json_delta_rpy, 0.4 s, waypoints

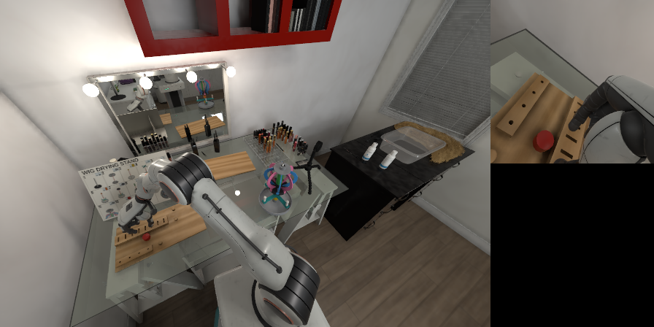R 545 490 67, 1 0 -100, -13 99 0, 30, tips 21 31 177, 22 103 178, 9 62 106, -14 57 94, -30 55 84. Base. Camera 19 130 872, 68 -25 -69, -34 -94 0

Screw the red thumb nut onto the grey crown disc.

{"arm": {"position": {"x": -30.3, "y": -4.4, "z": -37.7}, "rotation": {"roll": 0.3, "pitch": -0.1, "yaw": 0.1}, "thumb": {"thumb_x": 0.0, "thumb_y": 1.5, "thumb_z": 0.0}, "index": {"index_x": -0.1, "index_y": -1.5, "index_z": 0.0}, "middle": {"middle_x": -0.1, "middle_y": 0.1, "middle_z": -0.6}, "ring": {"ring_x": -0.1, "ring_y": 0.2, "ring_z": -0.5}, "little": {"little_x": 0.4, "little_y": -0.1, "little_z": 0.0}}, "base": {"forward": 0.0, "left": -0.2, "turn_left": 0.0}}
